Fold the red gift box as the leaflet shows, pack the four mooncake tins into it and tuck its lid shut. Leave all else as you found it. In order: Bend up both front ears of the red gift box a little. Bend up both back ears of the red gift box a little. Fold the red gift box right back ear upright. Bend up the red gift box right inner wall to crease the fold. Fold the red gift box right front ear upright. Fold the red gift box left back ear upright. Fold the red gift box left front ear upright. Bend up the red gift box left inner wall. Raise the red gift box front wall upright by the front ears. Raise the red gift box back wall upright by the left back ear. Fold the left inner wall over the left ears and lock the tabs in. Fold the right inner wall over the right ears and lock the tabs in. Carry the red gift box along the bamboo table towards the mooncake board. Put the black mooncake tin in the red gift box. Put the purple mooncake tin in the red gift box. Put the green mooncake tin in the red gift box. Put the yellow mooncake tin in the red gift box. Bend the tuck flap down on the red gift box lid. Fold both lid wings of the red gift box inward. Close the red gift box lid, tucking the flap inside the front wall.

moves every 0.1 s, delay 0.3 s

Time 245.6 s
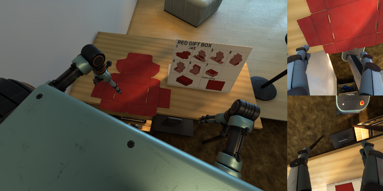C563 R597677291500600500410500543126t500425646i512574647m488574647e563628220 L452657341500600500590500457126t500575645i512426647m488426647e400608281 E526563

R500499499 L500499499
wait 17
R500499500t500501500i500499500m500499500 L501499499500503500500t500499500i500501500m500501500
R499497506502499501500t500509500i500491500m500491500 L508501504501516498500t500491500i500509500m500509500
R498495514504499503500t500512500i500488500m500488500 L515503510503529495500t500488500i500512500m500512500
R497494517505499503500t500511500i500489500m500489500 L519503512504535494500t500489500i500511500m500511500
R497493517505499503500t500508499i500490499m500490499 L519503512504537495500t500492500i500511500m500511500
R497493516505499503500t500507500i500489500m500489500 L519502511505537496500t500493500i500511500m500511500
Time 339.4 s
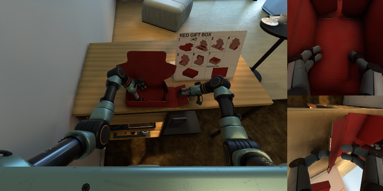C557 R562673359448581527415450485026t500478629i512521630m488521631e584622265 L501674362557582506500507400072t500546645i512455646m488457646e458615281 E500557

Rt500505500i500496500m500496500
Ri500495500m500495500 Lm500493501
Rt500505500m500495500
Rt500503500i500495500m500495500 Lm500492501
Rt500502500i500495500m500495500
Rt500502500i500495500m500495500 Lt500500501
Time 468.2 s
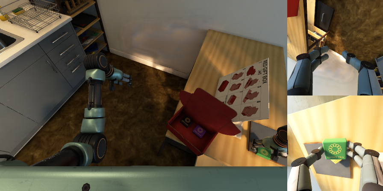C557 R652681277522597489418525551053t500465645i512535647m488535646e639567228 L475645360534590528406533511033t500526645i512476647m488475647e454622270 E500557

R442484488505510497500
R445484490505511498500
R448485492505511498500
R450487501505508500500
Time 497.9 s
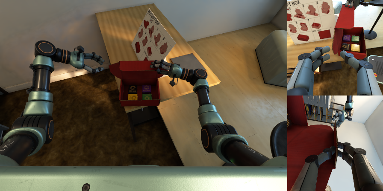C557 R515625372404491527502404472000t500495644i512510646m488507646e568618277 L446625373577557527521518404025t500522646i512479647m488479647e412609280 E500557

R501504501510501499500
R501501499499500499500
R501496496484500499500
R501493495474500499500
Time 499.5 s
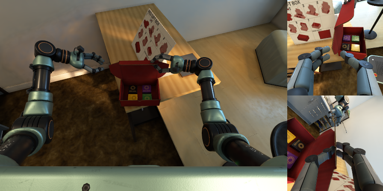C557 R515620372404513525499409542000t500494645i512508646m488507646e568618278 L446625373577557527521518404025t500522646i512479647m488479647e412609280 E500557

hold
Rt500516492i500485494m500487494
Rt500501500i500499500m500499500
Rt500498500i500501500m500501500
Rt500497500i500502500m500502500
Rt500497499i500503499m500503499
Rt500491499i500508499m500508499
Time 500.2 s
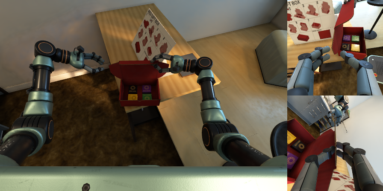C557 R515620372404513525499409542000t500494645i512509647m488508646e568617278 L446625373577557527521518404025t500522646i512479647m488479647e412609280 E500557

Rt500488500i500512499m500512500
Ri500509501m500509501
Rt500494501i500505501
hold
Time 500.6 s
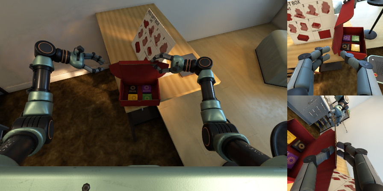C557 R515620372404513525499409542006t500489645i512513646m488512646e568617278 L446625373577557527521518404025t500522646i512479647m488479647e412609280 E500557

R513499499
R536499499t500499500
R550499501495502499500
R549499503486505497500
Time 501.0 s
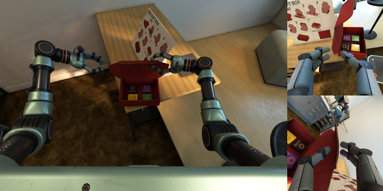C557 R515620372404513525499409542025t500479645i512521647m488520647e568617278 L446625373577557527521518404025t500522646i512479647m488479647e412609280 E500557

R541498504480508496500
R532497505477509496500
R525498505476509495500
R519500504476509495500
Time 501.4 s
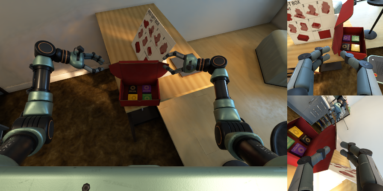C557 R533620374405518527499414551026t500478645i512521647m488520647e580615278 L446625373577557527521518404025t500522646i512479647m488479647e412609280 E500557

R513503503475510495500 L504502500
R506505502476510496500 L511506503
R498507500476509496500 L516510505500499500500
R491510500475509495500 L518511506499499500500
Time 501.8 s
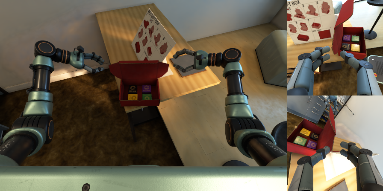C557 R545620376411535530502438578026t500478645i512521647m488520647e587611280 L446625373577557527521518404025t500522646i512479647m488479647e412609280 E500557

R481516502479508496500 L517511505
R468524506486506497500 L517511505
R470521506493503498500 L513507504500499500500
R484510503 L506502501
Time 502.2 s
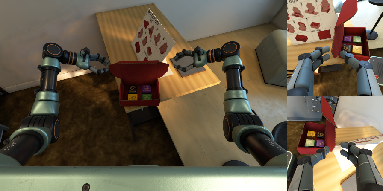C557 R545624377418551526512470595026t500478645i512521647m488520647e584610284 L452629375577558527521517404025t500522646i512479647m488479647e417610281 E500557

L501500499500500500500
R501498498
hold
hold
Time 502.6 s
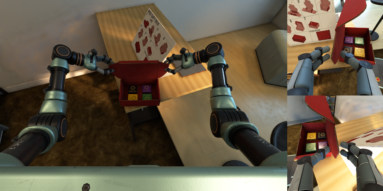C558 R535633379421557523516484597026t500478645i512521647m488520647e575610286 L457633377577558528522517404025t500522646i512479647m488479647e422611282 E500557

hold
hold
hold
R500498499 L500498498
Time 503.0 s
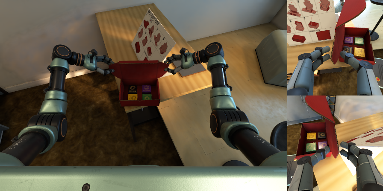C557 R534633379421557523516483597026t500478645i512521647m488520647e574610287 L457633377577558528522517404025t500522646i512479647m488479647e421610283 E500557

hold
hold
R500499499
hold
Rt500504500i500495500m500496500 Lt500496500i500505500m500504500
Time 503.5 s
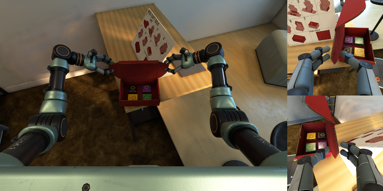C557 R534632379421557523516483597026t500478645i512521647m488520647e574610287 L457633377577557528522517404025t500522646i512479647m488479647e421611283 E500557

R500499498t500505500i500494500m500495500 Lt500495500m500505500
R499499498i500494500m500495500 L499499499501501500500t500495500i500505500m500505500
R499499498t500505500i500494500m500495500 Lt500495500i500506500m500505500
Rt500505500i500494500m500495500 L500499498500499500500t500495500i500505500m500505500
R500499496499503502500t500505500i500494500m500495500 L501499496498496498500t500495500i500506500m500505500
R500499493497507504500t500505500i500494500m500494500 L501499494497493496500t500495500i500506500m500505500
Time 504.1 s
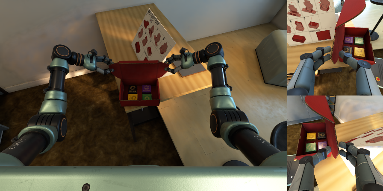C557 R534632379421557523516483597017t500482645i512517647m488517647e574610287 L457633377577557527521517404017t500518646i512483647m488483647e421610283 E500557

R500500492497509504500t500505500i500494499m500494500 L501499492497491495500t500495500i500506500m500505500
R499499492497509504500t500505500i500493499m500494499 L501499492497491495500t500495500i500506500m500505500
R499499493497509505500t500505500m500500499 L501499493497491495500t500495500i500505500m500501500
R499500493497509506500t500502499i500498499m500497498 L502500493497491495500t500498499i500502499m500503499
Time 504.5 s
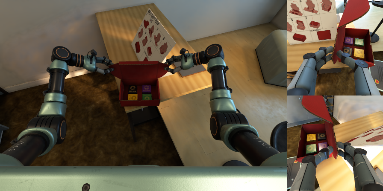C558 R534632378421556526522486597006t500488645i512511647m488511647e575612284 L457633376577556530527514405006t500512646i512489647m488488647e421612280 E500557

R498500493497509506500t500505497i500497498m500493497 L503500493497491494500t500495497i500504497m500506497
R497499492497510505500t500507496i500494497m500489496 L504499492498491494500t500493496i500506496m500510496
R496499492497510505500 L505499492498491494500
R495499492498509506500 L505499493498490494500m500509496
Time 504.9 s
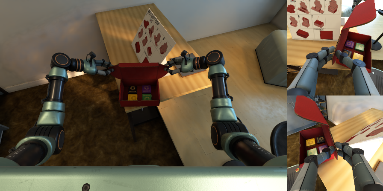C557 R534633376421552534536492593000t500491646i512507647m488511647e576617277 L457633374576552538541507409000t500508646i512493648m488489648e419617273 E500557

R494499493498509507500 L506499493498490494500
R493499493498509507500 L507499493499491494500
R492499493499509506500t500505498 L508499494499491494500
R491499493499510506500 L510499494499490493500
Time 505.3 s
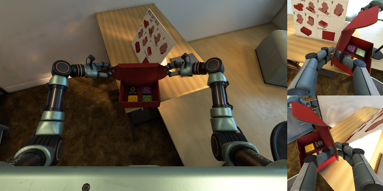C557 R533633373424547544549500587000t500492644i512506646m488510647e576621270 L458633371574547548554500416000t500507645i512493646m488489647e418620265 E500557

R488499492498512508500 L513499492499488491500t500497499i500508497m500510496
R486499492498513510500i500492497 L515499492498487490500
R485500493497513511500 L516500493497488490500
R484500495496511511500m500493497 L517500495497489489500t500494497m500506498
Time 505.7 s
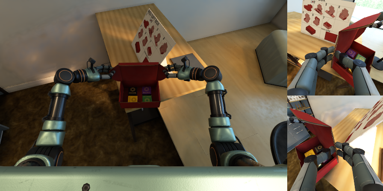C557 R531633371427542554562507578000t500493644i512507647m488509647e574625261 L460633369570541558566493425000t500506644i512492647m488489647e420624257 E500557

R484501497496510511500 L516500498497490489500
R484501498495509511500m500495499 L516501499496491488500
R485502497493507512500 L516502498493493487500
R486504496492505512500t500511495i500491496m500491497 L515504497491495487500
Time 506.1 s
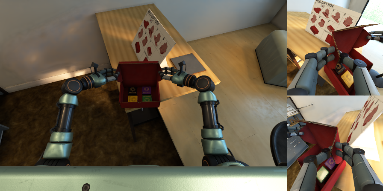C557 R526633369432534565573520565000t500490645i512507647m488508646e566629253 L466633367564534569577480439001t500509646i512492647m488492646e427628249 E500557

R488507493493502510500 L513507494491497488500
R490510489495500507500 L511510489491498490500
R493514484497498505500 L509513484492499492500
R494518482500496503500 L507517482492500494500
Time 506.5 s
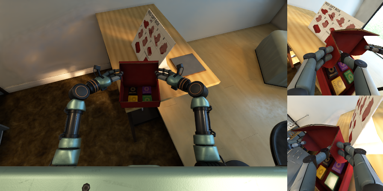C557 R522633368438530572577537552010t500487647i512512648m488515648e558630248 L470633367559530575580462453010t500512646i512486648m488483648e434630245 E500557

R496522481502495501500 L506520482492501497500
R497524482503494500500 L505522484493501499500
R497525485505494496500 L503522486494501502500
R498524489507494492500 L501521489495501505500
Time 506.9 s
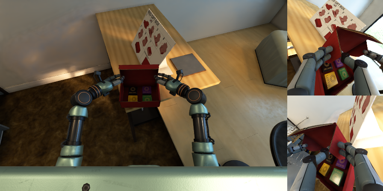C557 R521637362438528573577541549012t500486647i512514648m488517649e557631241 L471637361557532576578451462012t500513647i512486648m488481649e436631238 E500557

R499519492507493491500 L500516493497503506500i500512496m500510497
R501514494506493490500 L499511495499504507500
R501511496506494489500m500489496 L499508496501504507500t500490496m500506498
R501511496506494489500 L499508497502505508500
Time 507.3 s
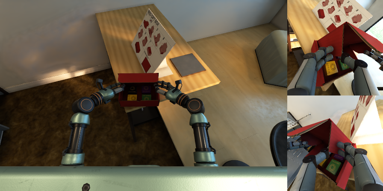C557 R521645355436526572577531556009t500487646i512512647m488514648e558631234 L471646354554540574581452467007t500512646i512488648m488488647e439631232 E500557

R501509497505494490500 L498506498502505508500
R501507499504494491500m500493498 L498504499503505508500
R502506499504493492500 L498503500504506508500i500512495
R503506499504493492500m500497499 L498503500504506508500
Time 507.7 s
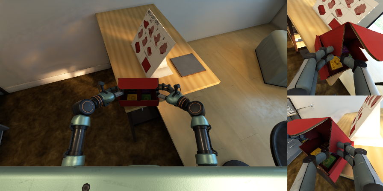C557 R522649353436528571576512564006t500488646i512512647m488511647e560631233 L470650352552545573585462463004t500510645i512488648m488490647e439631231 E500557

R502505499503495495500
Rm500499500
hold
hold
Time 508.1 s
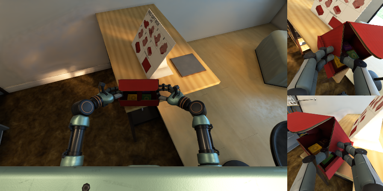C557 R524650353434531569572499569007t500486647i512513647m488507646e563631233 L469651351551547572586475456003t500509645i512489648m488490647e438631230 E500557

Rt500507497i500493498m500501500
R502503499t500499500i500499500m500500499
Rt500498500i500501500m500501500
Rt500497500i500503500m500503500
R500500499500499499500t500496500i500504500m500505501
Rt500493499i500508499m500510500
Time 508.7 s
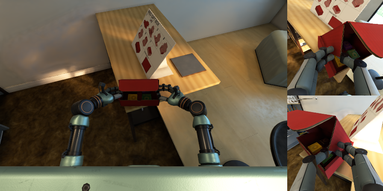C557 R524651353434531569571497570007t500486647i512513648m488507646e563631233 L469651351551548572586476455003t500509645i512489647m488490647e438631230 E500557

Rt500487499i500514499m500517501 L500500499500501500500
R500499500t500481499i500520499m500524500
Rt500477499i500524499m500528500
Rt500478500i500522500m500526500
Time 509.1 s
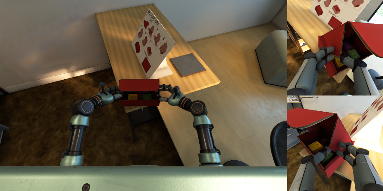C557 R524652352433531568571497571016t500481647i512517648m488512646e563631233 L469651351551548572586476455002t500509645i512490647m488490647e438631230 E500557

Lm500503499
Rt500492500i500508500
Rt500497499
hold
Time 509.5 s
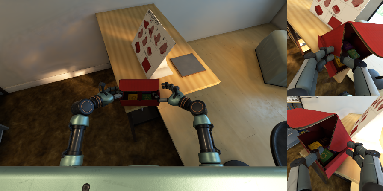C557 R524652352433532568570497571066t500458646i512541647m488540647e563631233 L469651351551548571586476454002t500509645i512490647m488490647e438631230 E500557

hold
R501499498
R501499494
R501499489
R505499484
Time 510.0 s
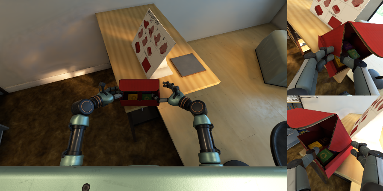C557 R524652352433532568570497571082t500450645i512549647m488549647e563631233 L469651351551548571586476454002t500509645i512490647m488490647e438631230 E500557

R510498480
R517496482
R523496486
R518485496497494500500
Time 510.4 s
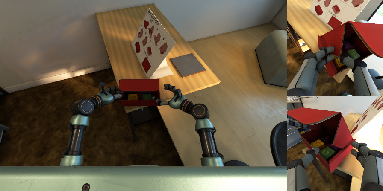C557 R526651347433532568570497571082t500450645i512549647m488549647e565631229 L469651351551548571586476454002t500509645i512490647m488490647e438631230 E500557

R504466509491485498500
R493456518487478497500
R489458519486476497500
R488463517486476497500
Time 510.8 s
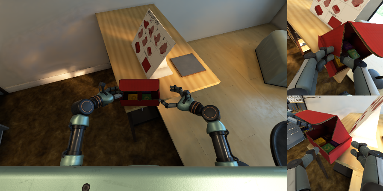C557 R533646344429534562565499576082t500450645i512549647m488549647e576630226 L469651352551548571586476454002t500509645i512490647m488490647e437631231 E500557

R485467516486476497500
R477476515486476497500
R465490513488477497500
R454503509489479497500
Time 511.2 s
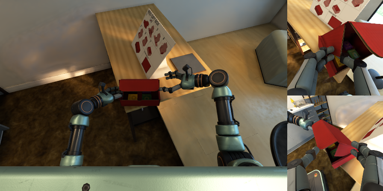C557 R528629351415547525536515592082t500450645i512549647m488549647e579626256 L469651351551548571586476454002t500509645i512490647m488490647e437631230 E500557

R448515505490482497500
R459516502493488497500
R481507499497495498500
hold
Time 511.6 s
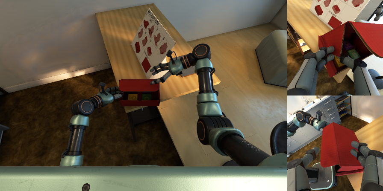C557 R511627355415551487505532595082t500450645i512549647m488549647e564615283 L469651351551548571586476454002t500509645i512490647m488490647e438631230 E500557

hold
hold
hold
hold
